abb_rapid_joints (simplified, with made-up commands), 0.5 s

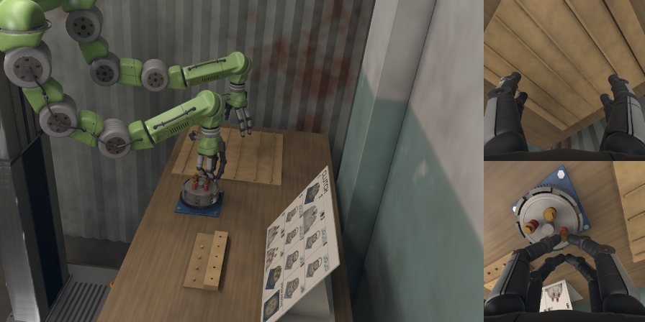R joints -24 20 27 68 119 143 86, 558 -5 102, 9 -5 -100, 49 87 0, 7, tips 18 -12 146, 18 12 147, -18 7 146, -18 -6 147. L joints 16 19 51 35 49 -133 -11, 593 342 121, 0 0 -100, -71 71 0, 126, tips 18 76 146, 18 -76 146, -18 -71 147, -18 72 147. Torso joints 783. Base. Camera 716 -1354 975, -4 86 -51, 99 9 8
T_ROB_R: MoveAbsJ [-24.1,19.7,26.5,67.7,119.0,142.9,85.6], v10, fine, tool0;
T_ROB_R: g_MoveTo 7.3;
T_ROB_R: Set_thumb [18.4,-11.7,146.0];
T_ROB_R: Set_index [18.4,11.6,146.5];
T_ROB_R: Set_middle [-18.4,7.2,146.3];
T_ROB_R: Set_ring [-18.4,-5.9,146.5];
T_ROB_L: MoveAbsJ [15.7,19.4,50.5,35.5,49.3,-133.3,-11.3], v10, fine, tool0;
T_ROB_L: g_MoveTo 126.1;
T_ROB_L: Set_thumb [18.4,76.2,146.0];
T_ROB_L: Set_index [18.4,-75.5,146.2];
T_ROB_L: Set_middle [-18.4,-71.4,146.7];
T_ROB_L: Set_ring [-18.4,71.5,146.6];
Set_torso [783.4];
Set_base [0.0,0.0,0.0];

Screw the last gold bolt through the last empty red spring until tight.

T_ROB_R: MoveAbsJ [-23.5,16.8,32.7,63.4,128.8,136.9,31.9], v50, fine, tool0;
T_ROB_R: g_MoveTo 14.5;
T_ROB_R: Set_thumb [18.4,-15.2,146.0];
T_ROB_R: Set_index [18.4,14.7,146.7];
T_ROB_R: Set_middle [-18.4,11.2,146.3];
T_ROB_R: Set_ring [-18.4,-10.0,146.6];
T_ROB_L: Set_thumb [18.4,75.7,146.0];
T_ROB_L: Set_index [18.4,-76.3,145.7];
T_ROB_L: Set_middle [-18.4,-71.1,146.8];
T_ROB_L: Set_ring [-18.4,71.9,146.7];
